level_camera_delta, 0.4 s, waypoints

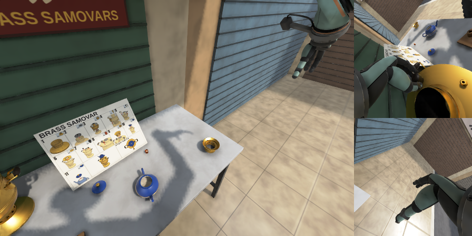R 389 160 430, 0 100 1, 81 -1 59, 81, tips 13 -10 103, 18 89 104, 3 90 105. L -626 444 239, 1 100 0, -78 1 -63, 24, tips 12 -22 105, 20 -59 105, 5 -58 105. Base. Camera 690, 1 63 78, 100 -1 0

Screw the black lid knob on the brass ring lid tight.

R500500500500500500500t500500500 L500500500500493500503t500501500i500500500m501499500 B500500500
